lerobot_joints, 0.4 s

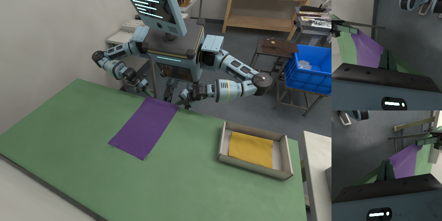R joints 101 59 -87 141 79 -45 -102, 334 -78 11, 1 70 -72, -1 72 70, 2. L joints 106 69 -91 140 92 -42 -116, 337 123 13, -1 -70 -71, 0 71 -70, 2. Torso joints 333. Base. Camera 1030 388 751, -60 -31 -73, -41 91 -5
{"right_j1.pos": 101.0, "right_j2.pos": 59.4, "right_j3.pos": -87.0, "right_j4.pos": 141.1, "right_j5.pos": 79.1, "right_j6.pos": -45.0, "right_j7.pos": -101.7, "right_grip.pos": 2, "left_j1.pos": 105.8, "left_j2.pos": 68.5, "left_j3.pos": -91.5, "left_j4.pos": 140.3, "left_j5.pos": 91.7, "left_j6.pos": -42.5, "left_j7.pos": -116.2, "left_grip.pos": 2, "t1.pos": 332.8, "forward.pos": 0.0, "left.pos": 0.0, "turn_left.pos": 0.0}

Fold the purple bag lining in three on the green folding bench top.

{"right_j1.pos": 101.6, "right_j2.pos": 60.2, "right_j3.pos": -87.7, "right_j4.pos": 140.9, "right_j5.pos": 80.1, "right_j6.pos": -44.5, "right_j7.pos": -103.0, "right_grip.pos": 0, "left_j1.pos": 105.7, "left_j2.pos": 69.3, "left_j3.pos": -91.4, "left_j4.pos": 139.9, "left_j5.pos": 93.0, "left_j6.pos": -42.7, "left_j7.pos": -118.0, "left_grip.pos": 0, "t1.pos": 332.8, "forward.pos": 0.0, "left.pos": 0.0, "turn_left.pos": 0.0}
